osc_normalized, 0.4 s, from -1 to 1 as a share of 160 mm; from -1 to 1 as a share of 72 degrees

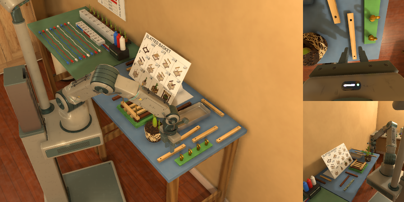R 463 -299 60, 0 0 -100, 27 -96 0, 30. Base. Camera 55 -1263 1298, 24 71 -66, 94 -33 -2

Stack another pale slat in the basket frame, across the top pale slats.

[0.002, 0.004, -0.235, 0.000, 0.000, 0.000, 0.45, 0.000, 0.000, 0.000]
